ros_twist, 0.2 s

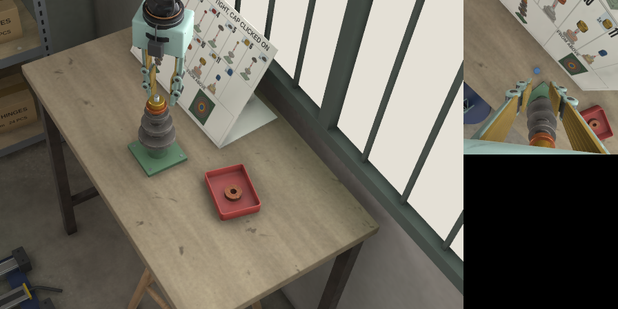R 890 -187 127, -1 0 -100, 67 -74 -1, 42. Camera 309 -1225 1379, 39 49 -78, 84 -54 7

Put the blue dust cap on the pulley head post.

twist: {linear: {x: 0.016, y: 0.079, z: -0.193}, angular: {x: 0.00, y: 0.00, z: 0.26}}
gripper: {position: 0.042}
